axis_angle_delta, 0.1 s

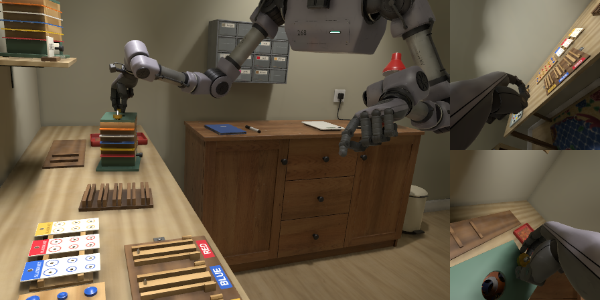R 501 -532 192, 0 0 -100, -7 -100 0, 28, tips 14 24 124, 22 67 124, 5 68 125, -12 41 57, -28 39 52. L 472 388 221, 43 30 -85, -90 25 -36, 0, tips 32 -78 94, 26 -110 121, 5 -40 64, -11 -38 59, -27 -36 54. Base. Camera 1123 659 396, -68 -69 -26, -72 69 5

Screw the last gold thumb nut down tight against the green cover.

right position: 0.0 0.0 0.0; rotation: 0.00 0.00 1.00 3.5; gripper: 2.9; thumb: 0.0 -0.1 0.0; index: 0.0 -0.1 0.0; middle: 0.0 0.0 0.0; ring: 0.0 0.0 0.0; little: 0.0 0.0 0.0
left position: 0.0 0.0 0.0; thumb: 0.0 0.0 0.0; index: 0.0 0.1 0.0; middle: 0.0 0.0 0.1; ring: 0.0 0.0 0.0; little: 0.0 0.0 0.0
base: 0.0 0.0 0.0
